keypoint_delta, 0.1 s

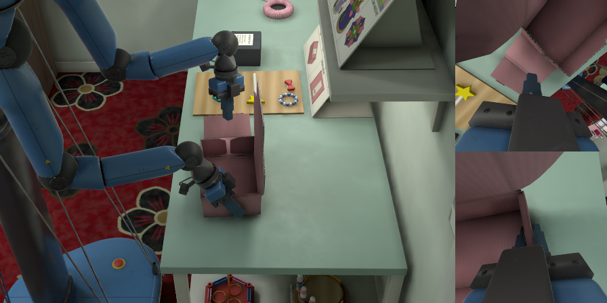R -13 1252 1176, 54 84 -5, 1 -6 -100, 15. L -39 1170 1481, 0 98 -19, -82 -11 -56, 0. Base. Camera 1279, -2 66 75, 100 3 0

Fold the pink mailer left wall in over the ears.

R498504501506498486505497502 L499511548507490470498495479 B500500500
